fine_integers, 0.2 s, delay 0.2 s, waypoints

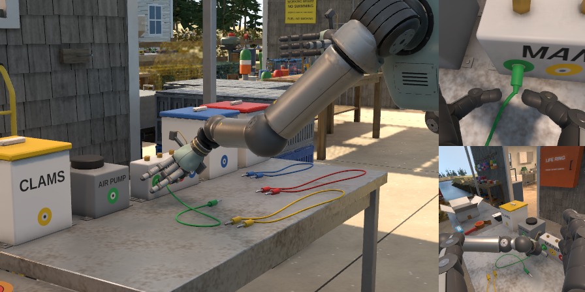R 501 -60 1246, 44 89 -7, 89 -45 -5, 126, tips 0 -75 145, 23 74 147, 0 74 147, -23 74 147. L 772 192 853, 64 25 -73, 24 -96 -13, 23, tips 0 21 130, 23 -100 132, 0 -20 130, -23 -100 132. Base. Camera -574 1431 1286, 67 -73 -17, -74 -68 0
50078,-6036,124646,-16183,-9473,-14614,12610,0,-7530,14509,2303,7363,14674,0,7363,14674,-2303,7363,14674,77153,19181,85259,-27277,-2623,-10501,2308,0,2107,12959,2303,-9970,13179,0,-1971,13047,-2303,-9973,13176,0,0,0

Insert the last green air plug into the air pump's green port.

50058,-6064,124661,-16178,-9481,-14625,12610,0,-7528,14510,2303,7360,14675,0,7360,14675,-2303,7360,14675,70963,14497,89349,-28269,1890,-11403,2160,0,2008,12933,2303,-10257,12896,0,-1919,13040,-2303,-10258,12895,43,8,-4
